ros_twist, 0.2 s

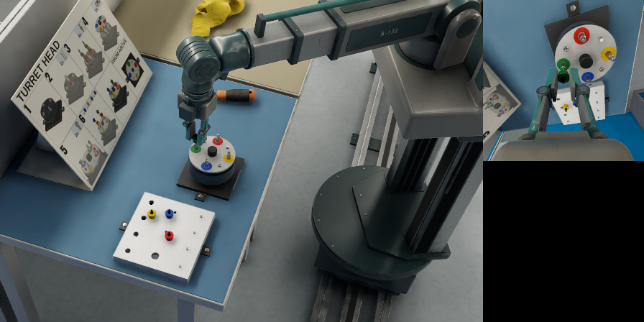R 629 199 922, 0 0 -100, -80 60 0, 17. Camera 724 1187 2065, -13 -62 -78, -99 12 7

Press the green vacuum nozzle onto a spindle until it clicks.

twist: {linear: {x: 0.002, y: 0.001, z: -0.026}, angular: {x: 0.00, y: 0.00, z: 0.00}}
gripper: {position: 0.000}
